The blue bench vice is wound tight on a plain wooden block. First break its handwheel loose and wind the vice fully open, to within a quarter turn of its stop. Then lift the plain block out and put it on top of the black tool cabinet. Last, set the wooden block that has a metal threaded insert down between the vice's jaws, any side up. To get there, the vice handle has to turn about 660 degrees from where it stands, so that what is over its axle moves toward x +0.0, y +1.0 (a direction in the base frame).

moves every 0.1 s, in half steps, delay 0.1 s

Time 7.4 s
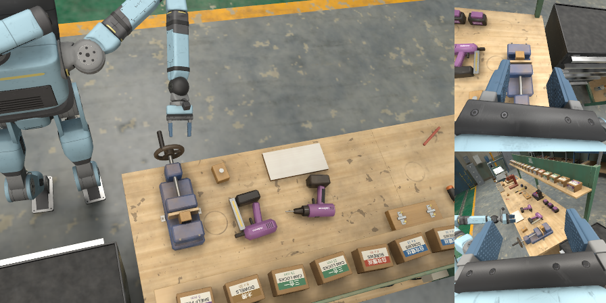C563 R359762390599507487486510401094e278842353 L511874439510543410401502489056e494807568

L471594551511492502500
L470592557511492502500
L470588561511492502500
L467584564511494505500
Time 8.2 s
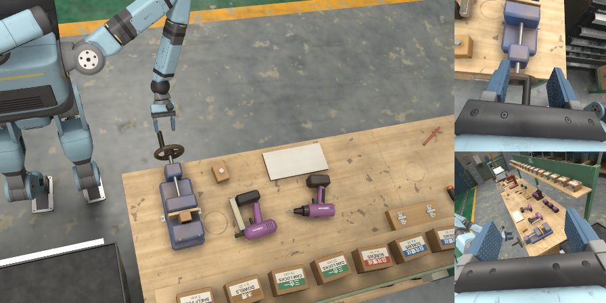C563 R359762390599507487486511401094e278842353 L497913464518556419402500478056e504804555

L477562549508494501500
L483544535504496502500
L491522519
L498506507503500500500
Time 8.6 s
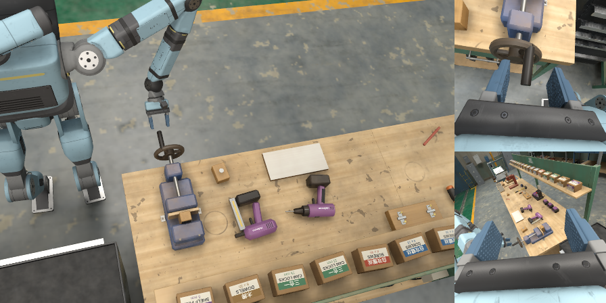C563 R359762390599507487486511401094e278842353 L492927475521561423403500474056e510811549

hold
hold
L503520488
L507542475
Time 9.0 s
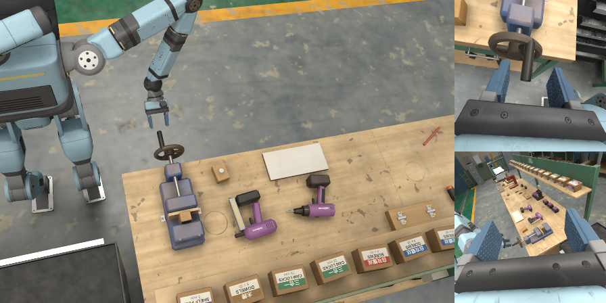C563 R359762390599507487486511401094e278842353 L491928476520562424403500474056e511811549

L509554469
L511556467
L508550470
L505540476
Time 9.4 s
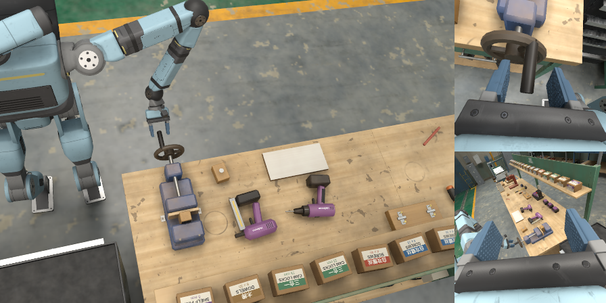C563 R359762390599507487486511401094e278842353 L493939470520562424403500474056e518823541

L502524486
hold
hold
L500498503500500500460
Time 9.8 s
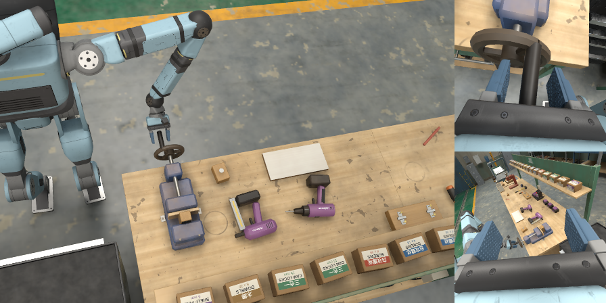C563 R359762390599507487486511401094e278842353 L494945467520562424403500474056e522829536

L498500501500500500460
L500500500500500500460
L500500500500500500469
hold
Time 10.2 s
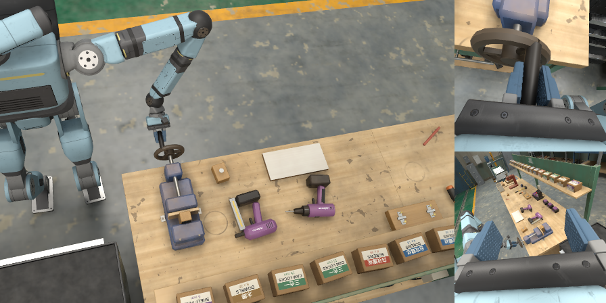C563 R359762390599507487486511401094e278842353 L494944467521562424403500474021e522829536

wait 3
L510492503
L519486506
L530482508
L537482510
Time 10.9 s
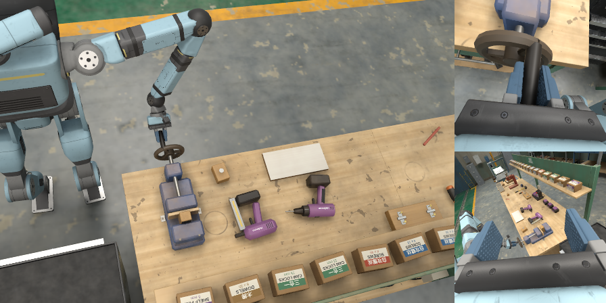C563 R359762390599507487486511401094e278842353 L495943467520562424403499474022e521828537

L549488513e481476529
L562498517e483482527
L569520519
L570544518
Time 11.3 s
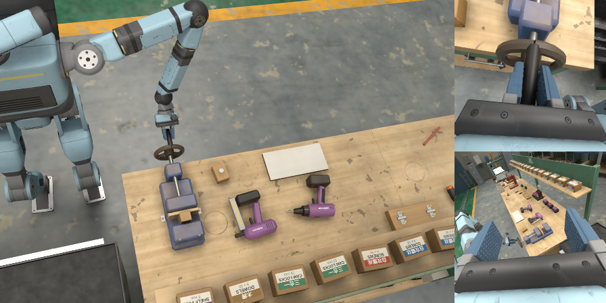C563 R358762390599507487486511401094e278842353 L504941470520562424403499474021e517823543

L558566515
L540576510
L518582504
L500584500
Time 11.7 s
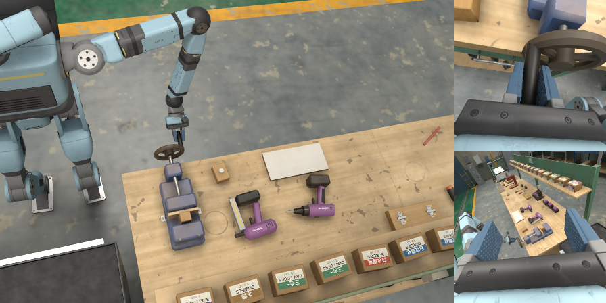C563 R359762390599507487486510401094e278842353 L515952473520562424403499474021e521829537

L481582494
L466576490
L451566487
L439552485
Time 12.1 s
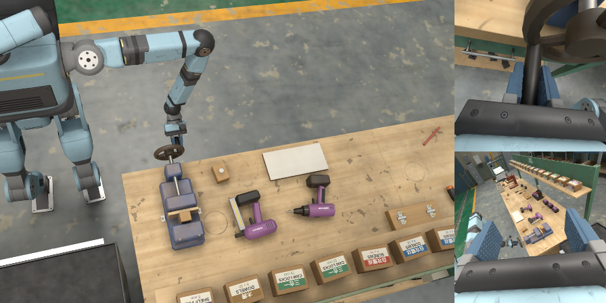C563 R359762390599507487486510401094e278842353 L512968472520561423403500474021e527844523

L427532482e502552466
L421512481
L421484481
L429460480
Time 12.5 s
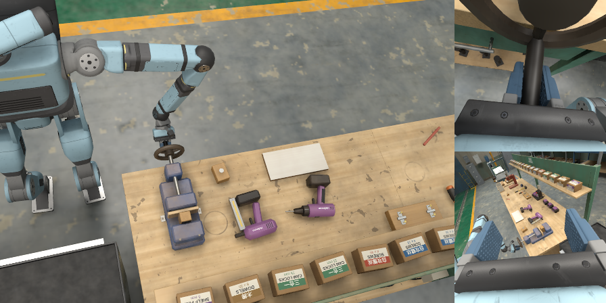C563 R360762390599507487486510401094e278842353 L499976468520561424403499474022e528855515

L444438484
L460426490
L482418496
L499416498
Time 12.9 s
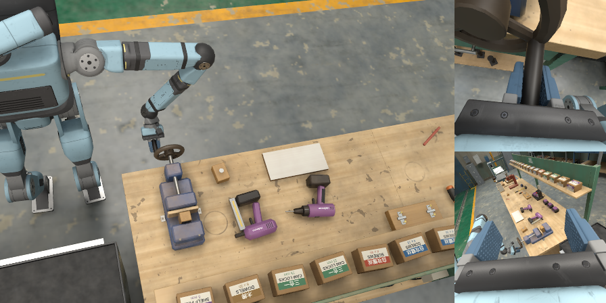C563 R359762390599507487486511401094e278842353 L487965465520562424403499474021e527851518

L518418504
L533424508
L548434512
L558446515
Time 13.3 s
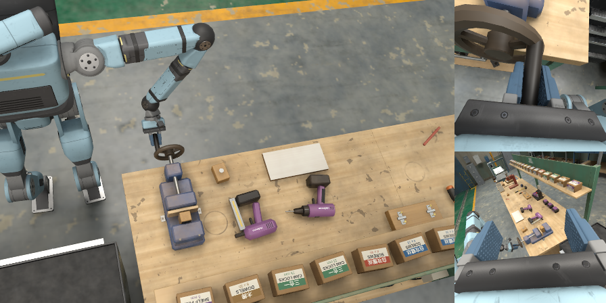C563 R359762390599507487486510401094e278842353 L490949466520562424403499474021e524835530

L569464516
L576484519e479462533
L577510521e490488517
L574536520e503514498
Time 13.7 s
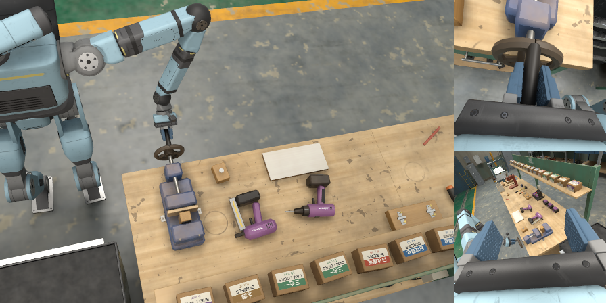C563 R358762390599507487486511401094e278842353 L503941469520562424403499474022e519822538

L561562515
L545576511
L522584506
L504586502
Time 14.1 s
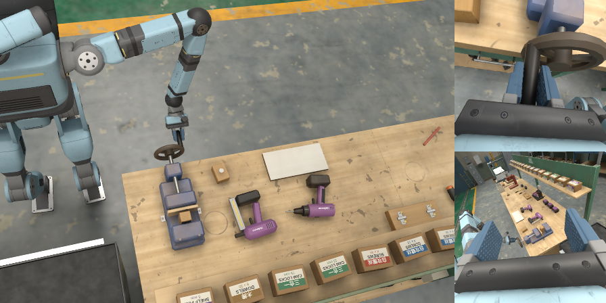C563 R359762390599507487486510401094e278842353 L515951472520561424403499474022e522828535

L485582496
L470578492
L453570487
L442558485
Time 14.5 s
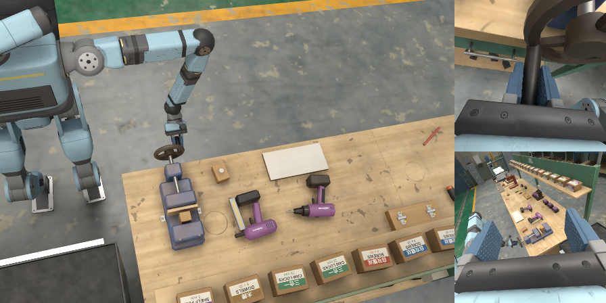C563 R359762390599507487486511401094e278842353 L513967472521561423403500474022e527843524

L430540482
L423520479
L421492481
L426468480
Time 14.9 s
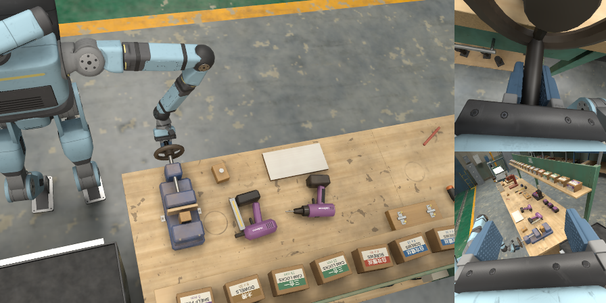C563 R359762390599507487486510401094e278842353 L500976469520561424403499474022e527855516

L442450485
L457442489
L476446495
L488452497
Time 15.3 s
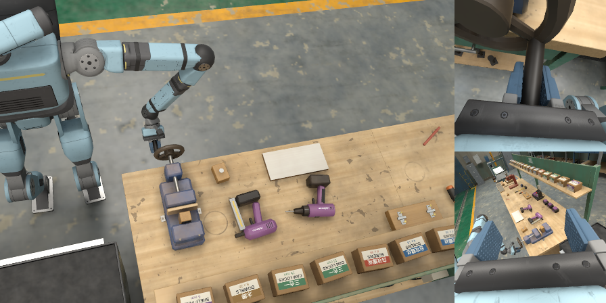C563 R359762390599507487486511401094e278842353 L488967465520562424403499474022e527853517

L496462498
L500468500
L500480500
hold
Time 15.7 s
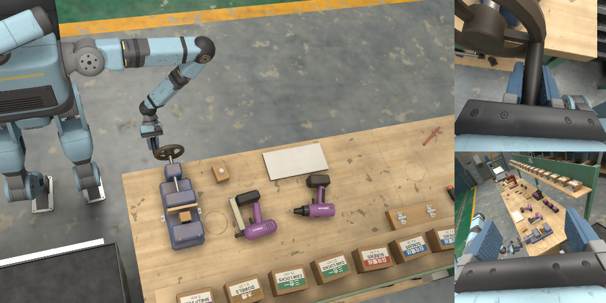C563 R359762390599507487486510401094e278842353 L487960465520562424403500474022e527847521

hold
hold
L500488500498500501534
hold
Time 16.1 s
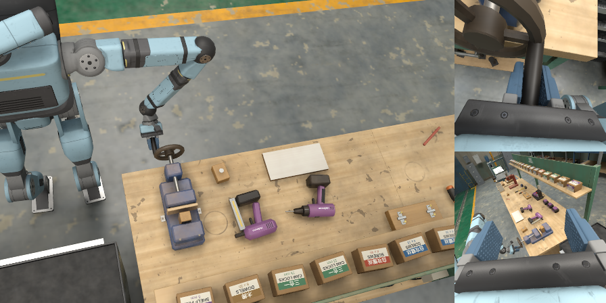C563 R360761390599507487486510401094e278842353 L487960465520562424403500474022e527847521

hold
hold
hold
hold
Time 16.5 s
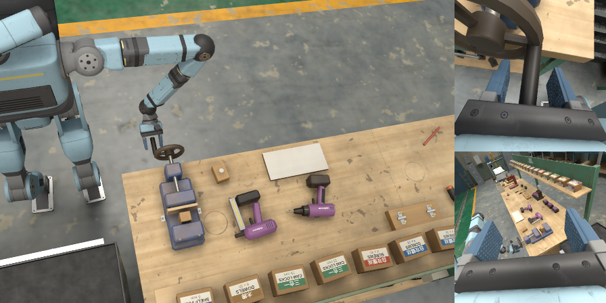C563 R359762390599507487486511401094e278842353 L486958465520562424403499474056e527846522

hold
hold
L498478504
L499454508
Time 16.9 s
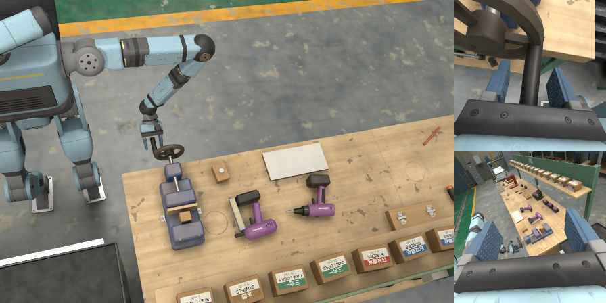C563 R359762390599507487486511401094e278842353 L487959465520562424403499474056e527846522

L498430514e486430552
L498410511499500498520
L505404494
L516412471502500499500
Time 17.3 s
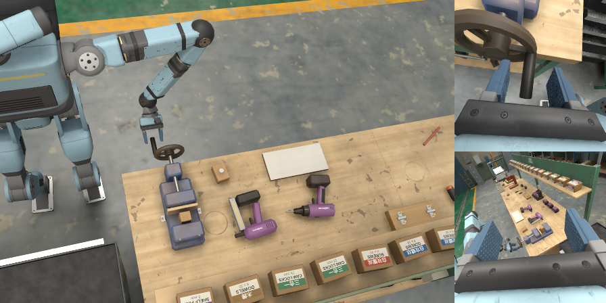C563 R359762390599507487486511401094e278842353 L486944467520561424403500474056e523832532

L529438442503500500500
L538466420
L543488407501500502500
L542502405503500500500
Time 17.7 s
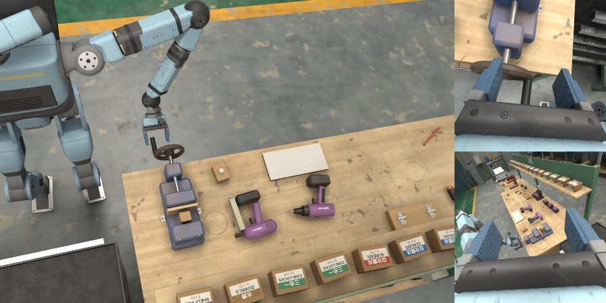C563 R359762390599507487486510401094e278842353 L492930456520563425403500474076e519821539

L540506406
L542504408503500500500
L543504407
L542506405
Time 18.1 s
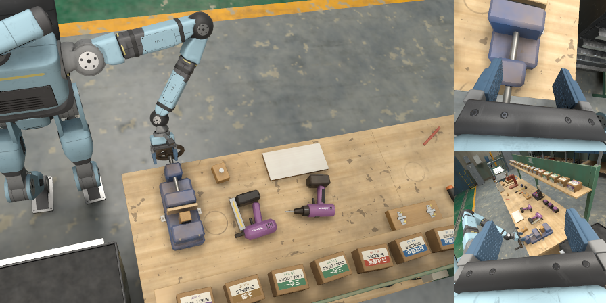C563 R359762390599507487486511401094e278842353 L501931435520564426403500474076e523829532

L540506406503500500500
L542506408
L543504407
L540504406503500500500
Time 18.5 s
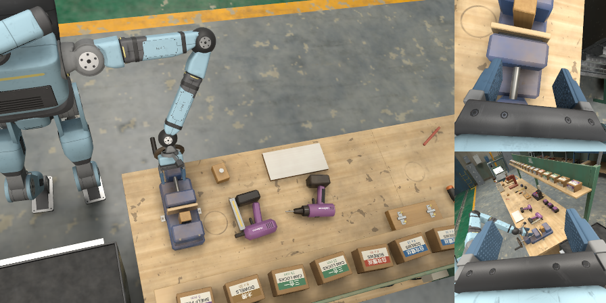C563 R359762390599507487486511401094e278842353 L511932414519566427403500474076e527839523

L540506409
L537506416
L530504433e504530455
L521502455e503516463
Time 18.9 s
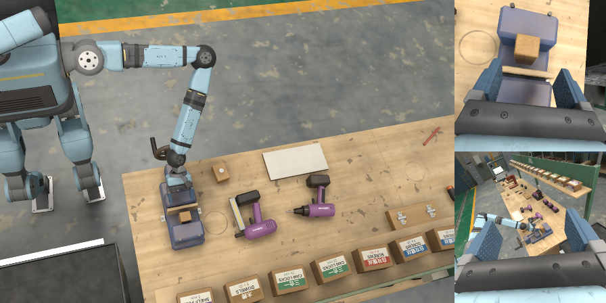C563 R359762390599507487486511401094e278842353 L520933394519567428403500474076e529851512

L511500477502500499500
L502500493
hold
hold
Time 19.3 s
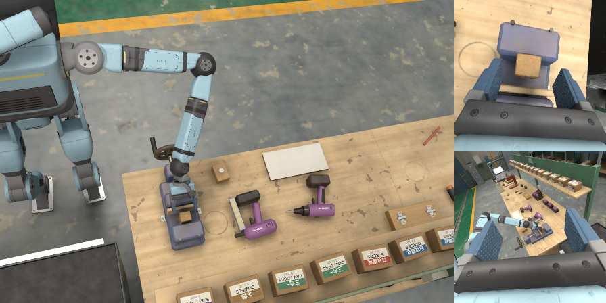C563 R359762390599507487486511401094e278842353 L523933387519567428403500475076e529853507

hold
hold
L502518493500498500500
L507534485
L508546477
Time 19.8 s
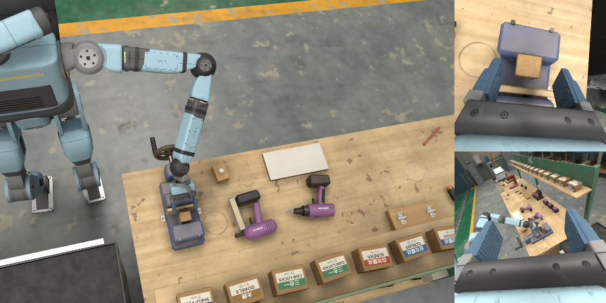C563 R359762390599507487486510401094e278842353 L523934387520567429403500474076e529854506

L508548474
L505544476
L503534483
L501518492
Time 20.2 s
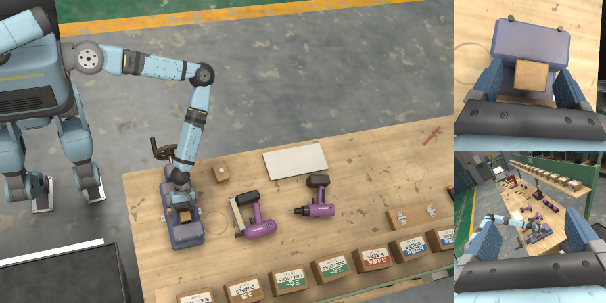C563 R359762390599507487486511401094e278842353 L525945382520567429404500474076e529861499

L500506497
hold
L500500500501500502460
L500500500501500502460
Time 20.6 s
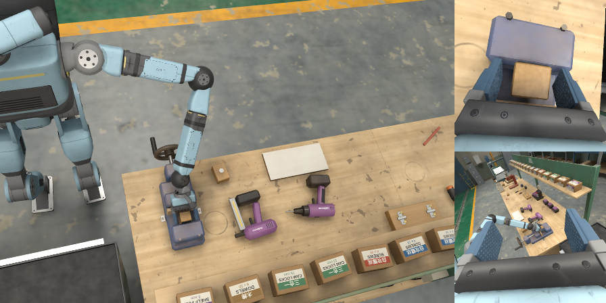C563 R359762390599507487486511401094e278842353 L525947381520567429404500474076e528862497

L500498500500500500460
hold
L501500502500500500460
L500500500500500500490
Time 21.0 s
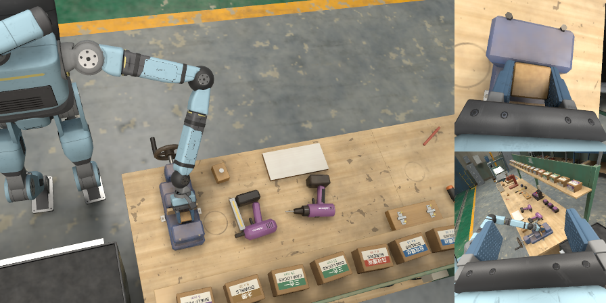C563 R359762390599507487486511401094e278842353 L525947381519568429404500474044e528862497

L500500500500500500490
L500500500500500500490
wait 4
L500478500
L500452500
L500426500
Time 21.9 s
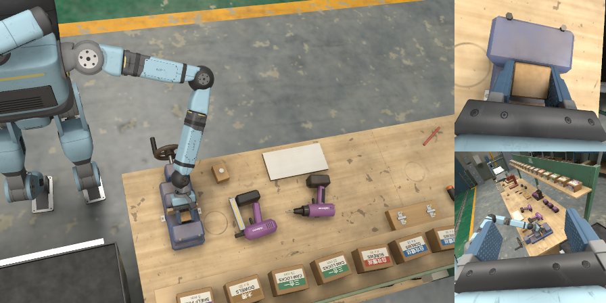C563 R359762390599507487486511401094e278842353 L525945381519568429404500474045e528861498

L497408500
L489400491
L474406482
L450430465498502501500
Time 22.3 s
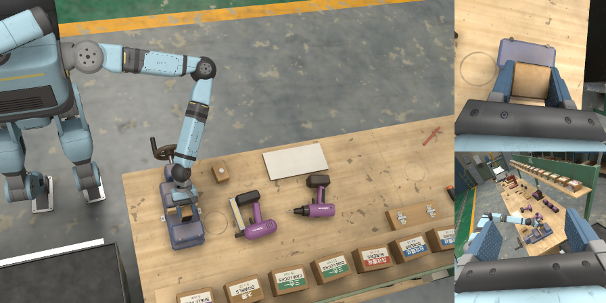C563 R359762390599507487486510401094e278842353 L524927380519568429404500474045e530853503

L429458453500504500500
L417482444500506500500
L411496443
L411500443500504500500
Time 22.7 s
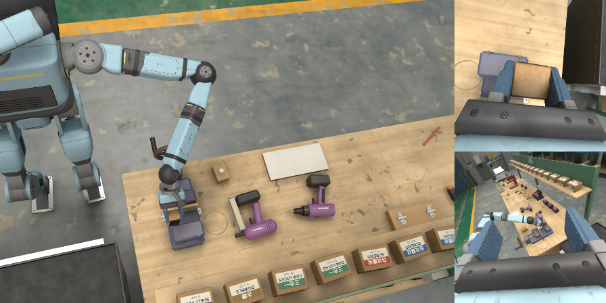C563 R359762390599507487486510401094e278842353 L510916371517568428403500476045e530855495

L410500442500506500500
L410500442
L411500443500504500500
L411500443500506500500e475526419
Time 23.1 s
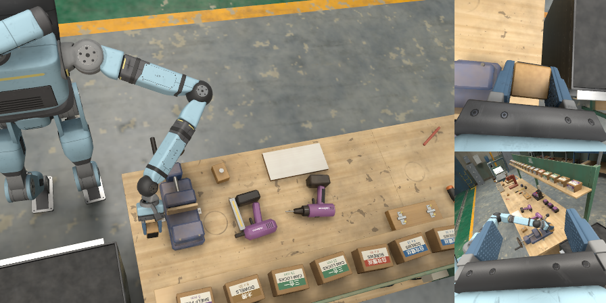C563 R359762390599507487486510401094e278842353 L490916358515568428402500479045e527864479

L411500443e471526420
L411502443498504501500e465526419
L411504443498506501500
L413508445500506500500
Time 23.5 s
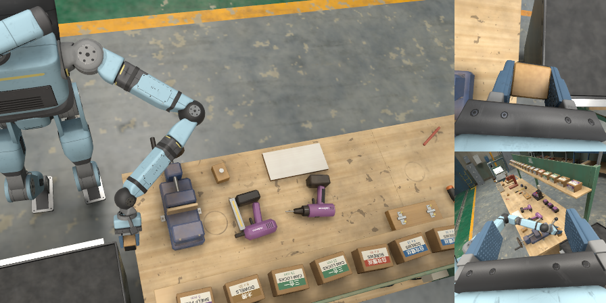C563 R359762390599507487486511401094e278842353 L471917345512568427401499483045e520870460

L413514445500504500500
L417522447500504500500
L423528452500506500500
L441530464
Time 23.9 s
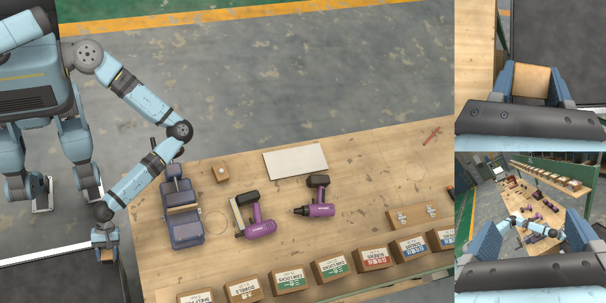C563 R359762390599507487486511401094e278842353 L452920332509568427401499487045e510876443

L461526477500502500500
L480514490
hold
hold
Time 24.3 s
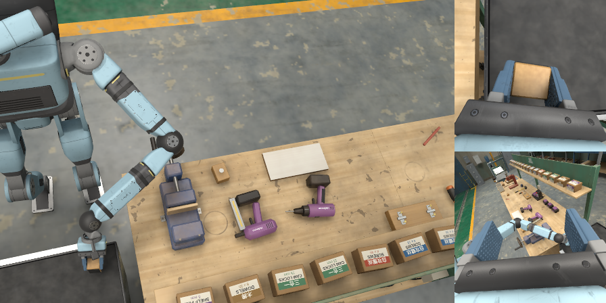C563 R359762390599507487486511401094e278842353 L442925326508568427401500489045e503880436

hold
hold
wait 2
L503498500
hold
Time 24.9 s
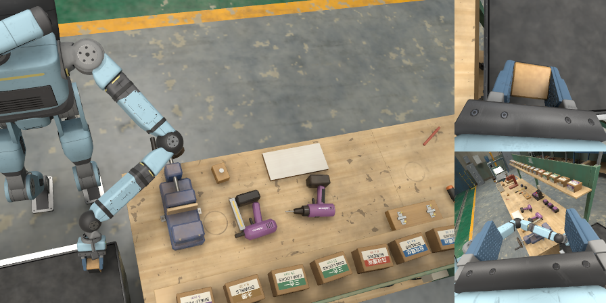C563 R359762390599507487486511401094e278842353 L442925326508568427401499489045e503880436

hold
hold
L500512500
L500526500
L498534501499502498500
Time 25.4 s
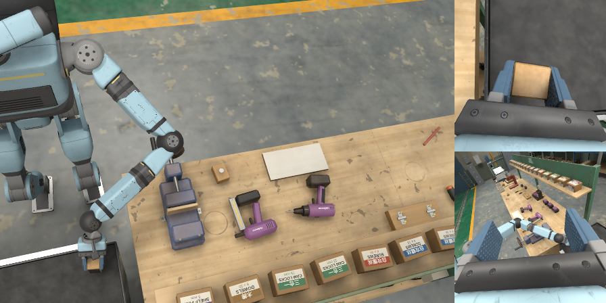C563 R359762390599507487486511401094e278842353 L443926326508568427401499489045e503880436

L498534501
L498530501
L499524498500500500527
L500514500
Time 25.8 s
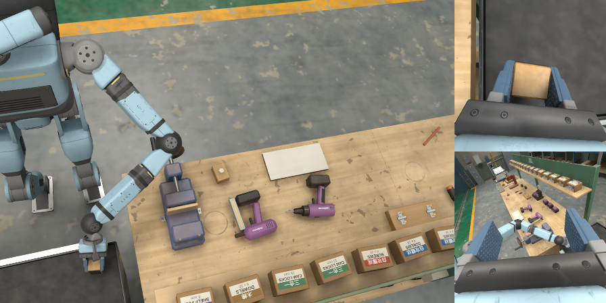C563 R359762390599507487486511401094e278842353 L442933326508567427401500490045e501883436

L498504501
hold
hold
hold
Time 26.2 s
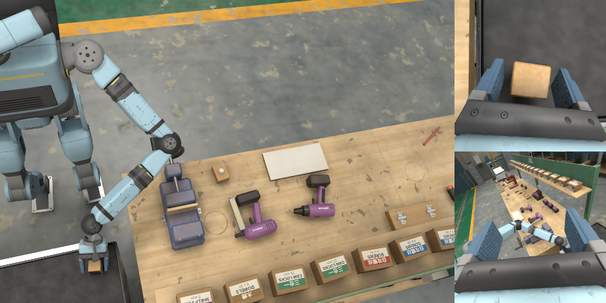C563 R359762390599507487486511401094e278842353 L442935326508567427401500490072e501884436

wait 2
L498480511
L498458524
L504434539
L512424553500498500516
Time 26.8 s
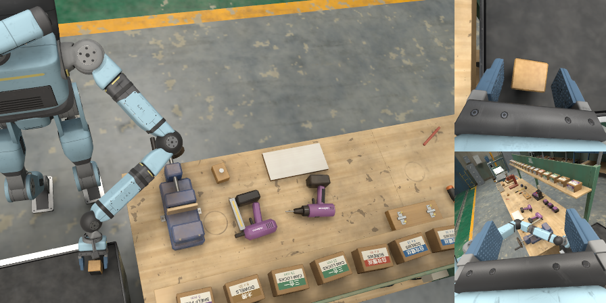C563 R359762389599507487486511401094e278842353 L442930329508567427401500490072e503882437

L531444566497498500500
L554472574497496500500
L570498575497496500500
L577514575497496500500
